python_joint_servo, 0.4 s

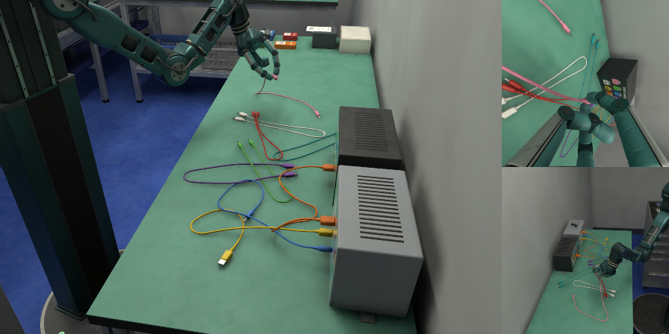R joints -66 42 90 -8 -110 99, 404 434 1017, 71 -19 -68, 44 -64 63, 20, tips 0 29 106, 10 6 154, -12 7 155. Torso joints 669. Base. Camera 868 -692 1488, -36 75 -56, 91 42 -1
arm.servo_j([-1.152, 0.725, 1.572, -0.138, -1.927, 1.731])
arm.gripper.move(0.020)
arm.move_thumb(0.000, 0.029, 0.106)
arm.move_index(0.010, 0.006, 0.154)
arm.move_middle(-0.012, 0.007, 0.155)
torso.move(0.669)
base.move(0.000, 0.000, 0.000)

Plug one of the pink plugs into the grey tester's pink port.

arm.servo_j([-0.964, 0.425, 2.017, -0.179, -1.970, 1.214])
arm.gripper.move(0.005)
arm.move_index(-0.003, -0.002, 0.147)
arm.move_middle(0.003, -0.001, 0.147)
